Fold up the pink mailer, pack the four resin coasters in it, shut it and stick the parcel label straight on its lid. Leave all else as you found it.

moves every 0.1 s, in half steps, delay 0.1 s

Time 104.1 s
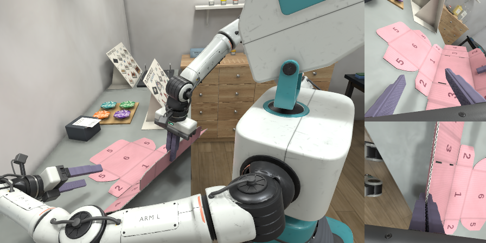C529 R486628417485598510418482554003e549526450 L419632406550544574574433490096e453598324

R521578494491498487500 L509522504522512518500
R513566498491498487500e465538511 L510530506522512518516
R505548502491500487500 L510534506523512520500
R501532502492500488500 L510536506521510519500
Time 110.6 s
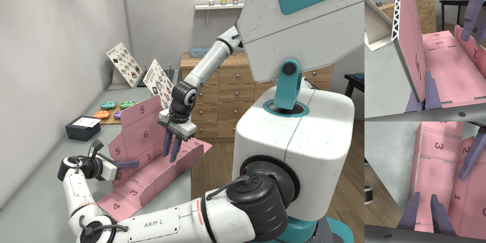C529 R484632429475597506424477561027e551531462 L450644436556547569578500437003e456609329

R597496528474496502500
R600500531474496502500
R599500529472498503500
R599502529471498501500e633580592
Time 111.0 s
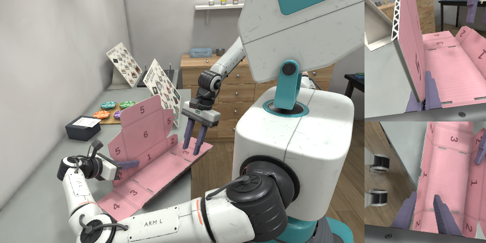C529 R504630435473595486423487563038e574533482 L450644436556547568578500437002e456609329

R576502522479496499500e605578568
R537502511490498498500
hold
hold
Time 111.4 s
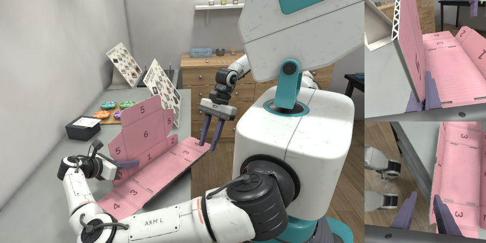C529 R517631438472592473422495563038e596546496 L450644437556547568578500437002e456609330

hold
hold
hold
R502500499
hold
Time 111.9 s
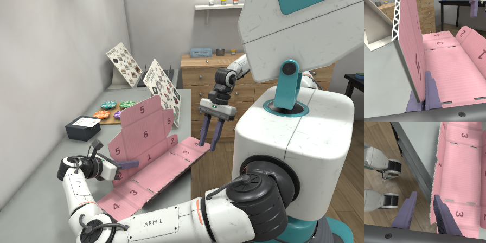C529 R517631438473593474422495563038e595546495 L450644436556547568578500437002e456609329

hold
hold
R530526507495500498500e532550524
R559554515489500496500e563596540
R552572519489500496500e554602536
